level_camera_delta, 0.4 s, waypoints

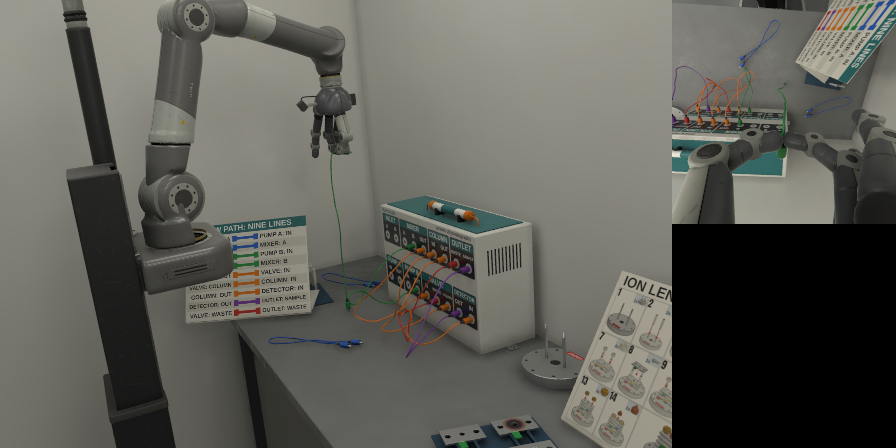R -18 228 1678, 0 100 0, -40 0 92, 0, tips 0 -14 158, 30 96 175, 0 9 161, -30 103 173. Base. Camera 689, -3 25 97, 99 11 0

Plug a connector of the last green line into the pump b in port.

R450545461494499496500t500503498i500500500m500494497r500506496 B500500500
